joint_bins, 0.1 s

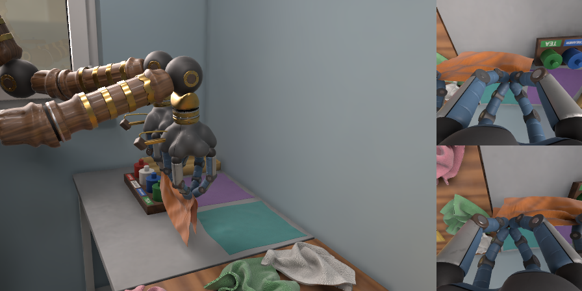R joints -7 -12 22 118 8 -102 -40, 457 -346 963, 11 4 -99, 88 46 11, 8, tips 0 -14 177, 13 -1 176, -1 13 176, -14 0 176. L joints -25 17 -26 88 7 -97 -11, 506 -186 961, 7 -9 -99, -47 88 -11, 8, tips 0 15 177, 13 1 177, -1 -13 177, -13 0 177. Torso joints 629. Base. Camera -47 -1023 1341, 63 72 -30, 76 -65 3

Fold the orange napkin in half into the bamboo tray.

128 130 128 126 127 131 127 7 128 128 128 128 128 128 128 128 128 128 128 128 128 131 128 125 128 129 129 0 128 128 128 128 128 128 128 128 128 128 128 128 128 128 128 128
